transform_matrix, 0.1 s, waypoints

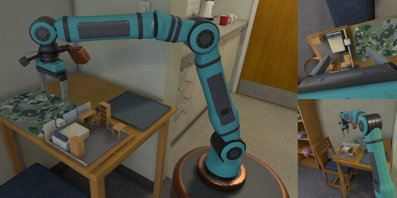R 504 651 972, 0 0 -100, 98 20 0, 110. Camera -316 978 1395, 61 -63 -48, -70 -72 5
matrix: -0.200 0.980 0.003 0.504 0.980 0.200 -0.002 0.651 -0.003 0.003 -1.000 0.972; gripper: 0.110

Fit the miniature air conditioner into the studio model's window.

done
